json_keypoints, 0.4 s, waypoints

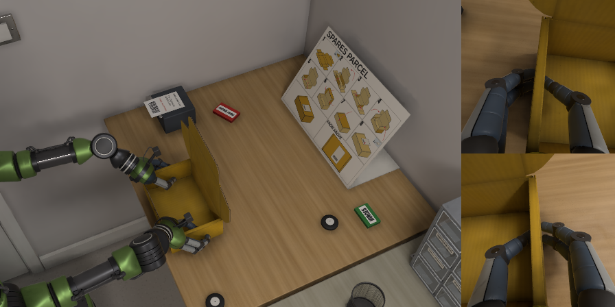R 604 -114 786, 73 0 -68, 0 -100 -1, 5, tips 0 -10 143, 12 11 145, -12 11 145. L 599 114 785, 71 2 -71, 3 -100 0, 5, tips 0 10 143, 12 -11 145, -12 -12 145. Base. Camera 354 -854 2121, 26 57 -78, 91 -42 0
{"right": {"points": [515.6, -114.2, 867.5, 603.7, -101.6, 786.1, 603.6, -126.1, 785.8], "thumb": [0.0, -10.5, 143.1], "index": [11.5, 11.1, 145.1], "middle": [-11.5, 11.2, 144.8]}, "left": {"points": [514.2, 111.6, 869.4, 599.5, 102.0, 784.6, 598.6, 126.6, 784.5], "thumb": [0.0, 10.1, 143.0], "index": [11.5, -11.4, 145.3], "middle": [-11.5, -11.8, 145.1]}, "base": [0.0, 0.0, 0.000]}

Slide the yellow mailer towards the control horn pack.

{"right": {"points": [513.2, -113.0, 865.6, 602.5, -102.6, 785.6, 602.5, -122.6, 785.4], "thumb": [0.0, -0.5, 138.7], "index": [11.5, 2.0, 141.6], "middle": [-11.5, 2.9, 141.9]}, "left": {"points": [512.5, 110.9, 869.2, 597.7, 103.5, 784.4, 597.0, 123.5, 784.3], "thumb": [0.0, 1.2, 139.1], "index": [11.5, -4.8, 142.9], "middle": [-11.5, -3.0, 141.7]}, "base": [23.8, -3.3, 0.011]}
